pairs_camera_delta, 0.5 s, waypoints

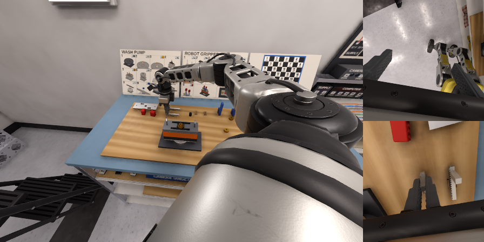R -83 -60 703, 0 71 70, 11 -70 70, 9. L -423 225 -68, 0 71 70, 63 -55 55, 110. Base. Head -51 45. Camera 499, 0 -71 -70

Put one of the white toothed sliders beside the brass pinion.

R: position x=+17 y=-11 z=-88 rotation rx=+0.0 ry=-0.1 rz=+0.3 grip=-9 | L: position x=+0 y=+0 z=+0 | base forward=+0 left=+0 turn_left=+0.0
